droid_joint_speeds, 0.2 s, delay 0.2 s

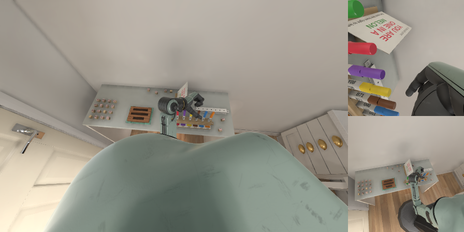R joints 33 1 137 -46 -95 -30, 301 -363 181, -56 -53 -64, 71 -70 -4, 54, tips 19 4 149, 19 101 150, 8 52 89, -13 49 79. Torso joints 664. Base. Head -33 62. Camera 84 -35 775, 39 -25 -88, -54 -84 0

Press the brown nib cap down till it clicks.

[0.42, 0.16, 0.17, 0.79, -0.37, -0.25, 0.74, 0.000, 0.030, 0.000, 0.002, -0.038, 0.000, 0.000, 0.000, 0.000, 0.000, 0.000, 0.000, 0.000, 0.000, 0.000, 0.00, 0.00, 0.00]
